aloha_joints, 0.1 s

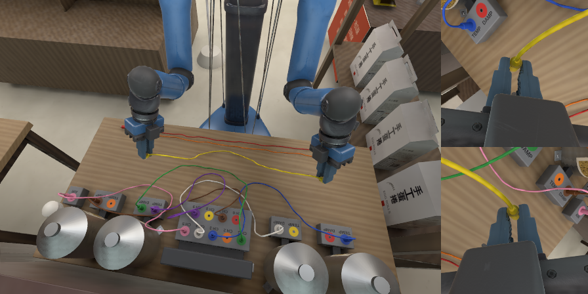R joints -2 19 120 -11 -113 -60, 565 -240 978, 43 -16 -89, 72 -53 44, 12. L joints 6 20 118 -9 -113 -66, 566 293 977, 40 18 -90, -73 -53 -43, 13. Torso joints 632. Base. Camera 818 39 1541, -47 -8 -88, -14 99 -2
[0.097, 0.348, 2.055, -0.150, -1.969, -1.153, 0.13, -0.031, 0.325, 2.089, -0.194, -1.966, -1.052, 0.13, 0.632, 0.000, 0.000, 0.000]

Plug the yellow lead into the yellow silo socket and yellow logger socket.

[0.124, 0.417, 1.964, -0.028, -1.967, -1.027, 0.00, -0.053, 0.389, 2.008, -0.080, -1.968, -0.882, 0.00, 0.632, 0.000, 0.000, 0.000]
